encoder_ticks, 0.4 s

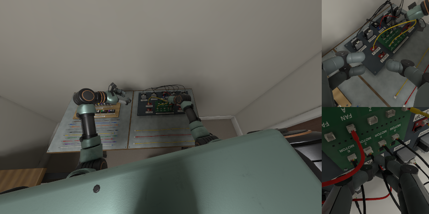R joints 10 1 75 22 -51 -78, 600 -178 65, 57 28 -78, 21 86 46, 0, tips 0 -1 145, 12 6 148, -12 3 146. L joints 12 3 105 43 -88 41, 551 103 268, 37 -64 -67, -86 -51 1, 30, tips 0 24 129, 12 -23 130, -12 -23 130. Torso joints 889. Base. Camera 117 -14 812, 50 -11 -86, -22 -98 0
2161,2058,2898,2303,1472,1159,0,0,-1,145,12,6,148,-12,3,146,2187,2084,3238,2537,1052,2509,30,0,24,129,12,-23,130,-12,-23,130,889,0,0,2048

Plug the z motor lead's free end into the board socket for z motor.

2164,2060,2877,2306,1483,1153,0,0,21,132,12,-16,137,-12,-13,138,2190,2082,3235,2536,1051,2509,30,0,24,129,12,-23,130,-12,-23,130,888,0,0,2048
